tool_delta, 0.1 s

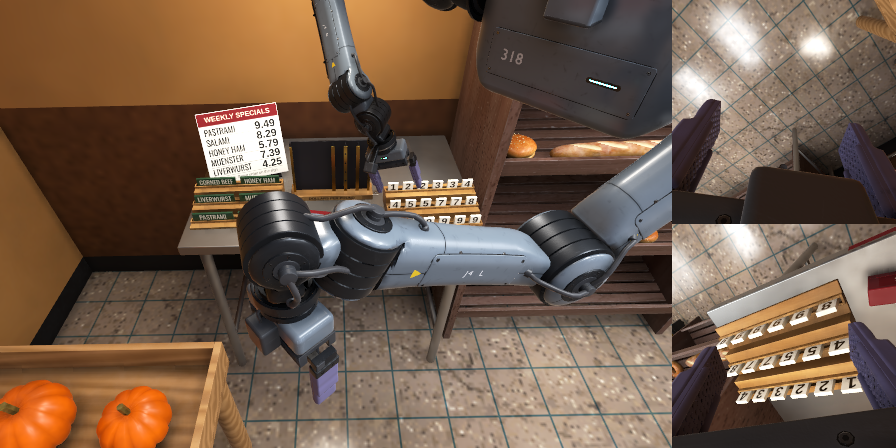R 153 644 857, 36 93 2, -90 35 27, 94. L -56 466 261, 0 100 0, -65 0 76, 94. Base. Camera 857, -1 68 74, 100 2 0

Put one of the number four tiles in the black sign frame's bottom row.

R491504510499505510460 L500500500 B500500500
